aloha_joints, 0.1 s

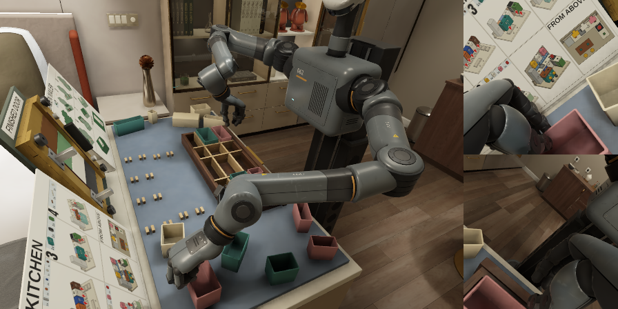R joints 78 70 -71 128 130 -98 -110, 354 -152 121, 0 2 -100, -100 -8 0, 16, tips 16 31 124, 25 63 125, 6 63 125, -13 40 67. L joints 53 66 -57 82 62 -49 32, 718 363 67, 2 0 -100, -100 2 -2, 0, tips 16 -37 124, 24 -53 126, 6 -54 124, -13 -40 66. Torso joints 662. Base. Camera 826 705 632, -41 -72 -56, -89 45 7
[0.929, 1.149, -0.991, 1.424, 1.091, -0.848, 0.560, 0.00, 0.016, -0.037, 0.124, 0.024, -0.053, 0.126, 0.006, -0.054, 0.124, -0.013, -0.040, 0.066, 1.362, 1.225, -1.232, 2.227, 2.266, -1.708, -1.917, 0.16, 0.016, 0.031, 0.124, 0.025, 0.063, 0.125, 0.006, 0.063, 0.125, -0.013, 0.040, 0.067, 0.662, 0.000, 0.000, 0.000]

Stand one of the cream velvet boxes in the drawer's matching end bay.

[0.933, 1.153, -0.988, 1.427, 1.095, -0.854, 0.558, 0.00, 0.018, -0.054, 0.117, 0.023, -0.045, 0.122, 0.006, -0.048, 0.121, -0.013, -0.040, 0.063, 1.305, 1.383, -1.224, 2.270, 2.248, -1.760, -2.027, 0.16, 0.016, 0.031, 0.124, 0.025, 0.062, 0.125, 0.006, 0.063, 0.125, -0.013, 0.040, 0.066, 0.662, 0.000, 0.000, 0.000]
